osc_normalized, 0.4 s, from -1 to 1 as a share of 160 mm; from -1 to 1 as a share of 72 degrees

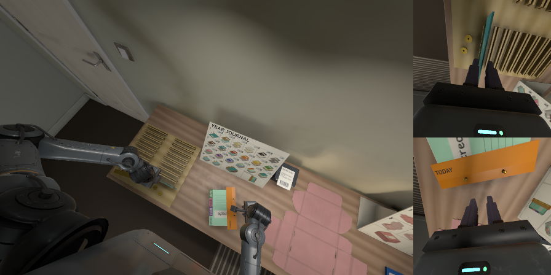R 256 -176 100, -2 4 -100, 88 47 0, 24. L 171 305 150, 0 0 -100, 100 4 0, 19. Base. Head 29 68. Camera 210 27 983, 33 18 -93, 48 -88 0

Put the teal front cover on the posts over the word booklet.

[0.000, 0.000, 0.000, 0.000, 0.000, 0.000, 0.50, -0.001, 0.003, -0.293, 0.000, 0.000, 0.000, 0.60, 0.000, 0.000, 0.000, 0.000, 0.000]
